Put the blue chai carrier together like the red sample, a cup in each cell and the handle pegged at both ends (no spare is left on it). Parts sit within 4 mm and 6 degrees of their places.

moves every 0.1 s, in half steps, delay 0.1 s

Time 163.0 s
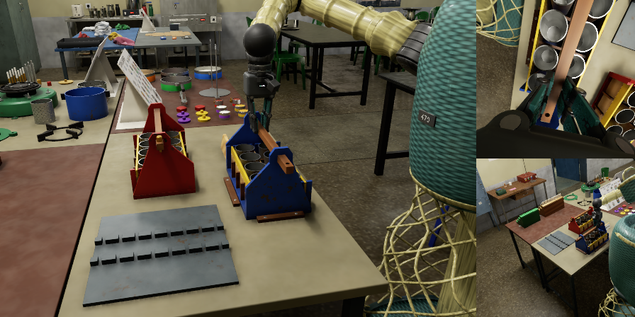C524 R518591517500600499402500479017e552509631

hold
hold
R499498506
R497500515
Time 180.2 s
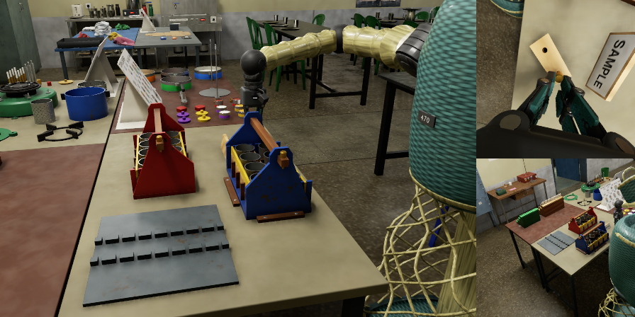C524 R515616585500600501402500479013e606552664

R495398460
R493402430
R490412406
R489420396e415408465
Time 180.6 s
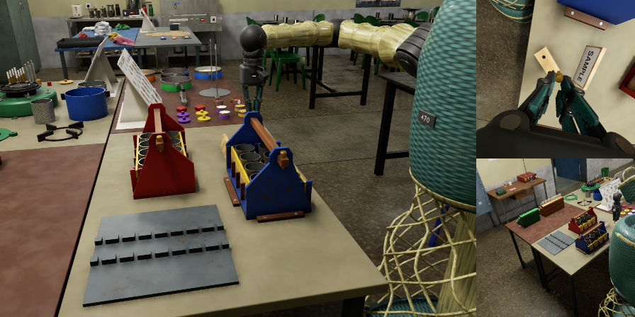C524 R514595577500600501402500479013e598543662

R490428398
R490438408
R493460430
R496484450
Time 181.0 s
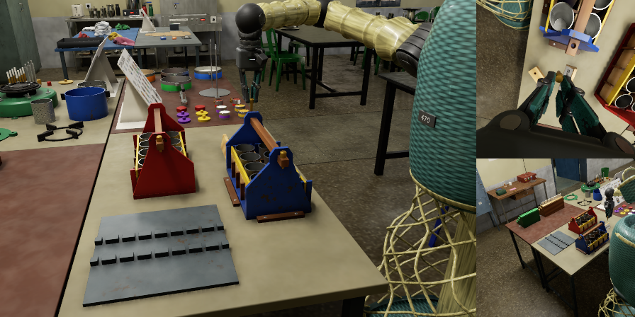C524 R512579556500600502402500479013e581524654

R498498474
hold
R500500498
hold
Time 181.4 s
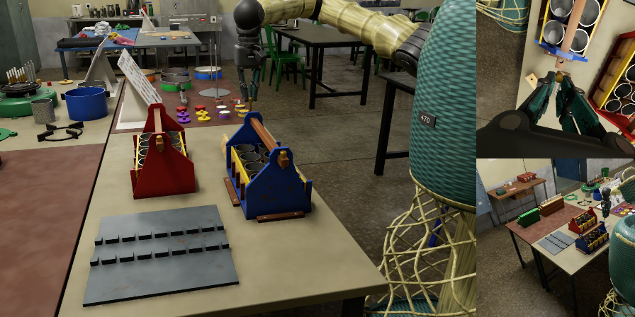C524 R511578549500600501402501479013e576518650

hold
hold
R505498488
R509496477
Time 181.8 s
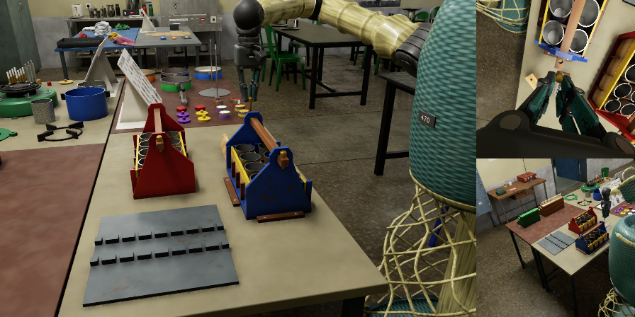C524 R511577549500600501402500479013e575518650

R506498474
R505504480
R503508489
R503508495
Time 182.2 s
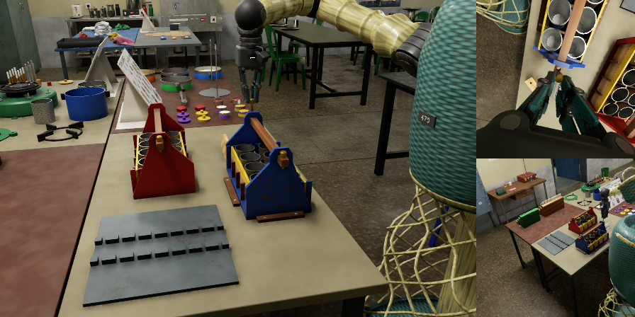C524 R512578544500600502402500479013e573516648

R501508498
R501510498
R500510498
R500508498
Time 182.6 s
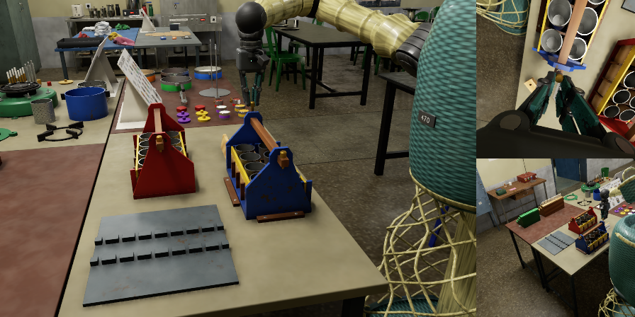C524 R512580544500600501402500479013e572516648

R500504500
hold
hold
R501500498
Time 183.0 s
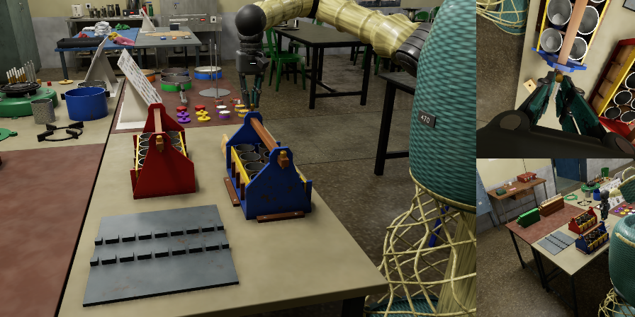C524 R512581544500600501402500479013e572516648

hold
hold
R500508500
R500518500
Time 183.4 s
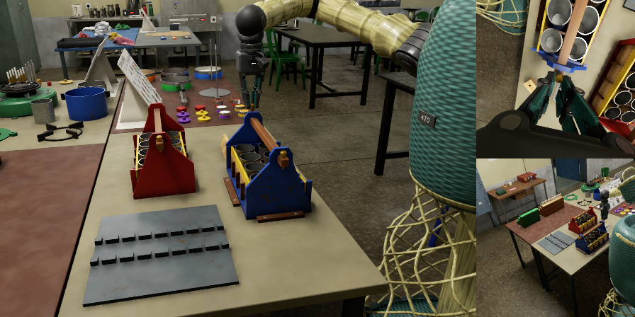C524 R512581544500600501402500479013e572516647

R501522498
R501520498
R500514500
R500510500
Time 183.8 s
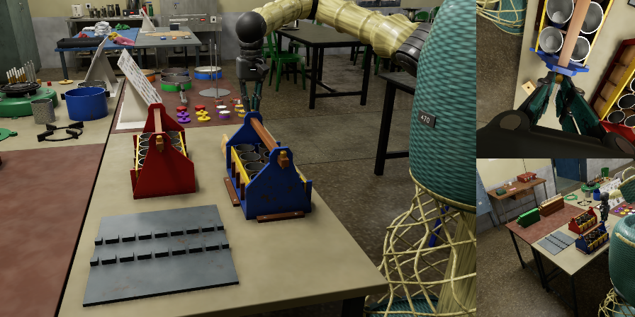C524 R512586544500600501402500479013e571517647

hold
hold
hold
R501500498500500500530
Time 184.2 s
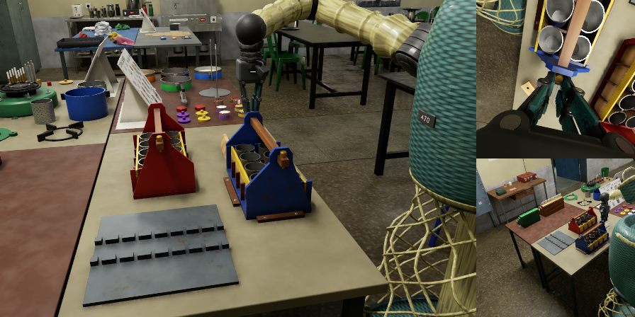C524 R512587544500600501402500479013e571518648

hold
hold
R500498500
R500488500
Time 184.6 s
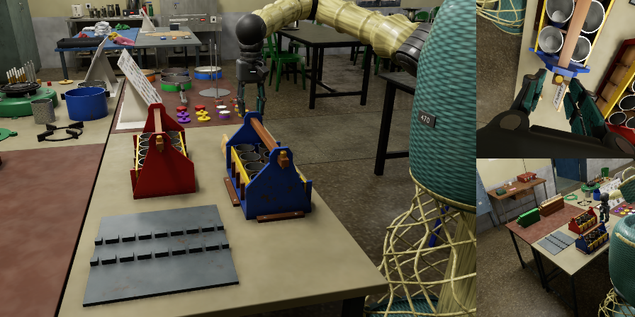C524 R512587544500600501402500479043e571518647

R502470500
R505448497
R513424493
R526414488e508480498
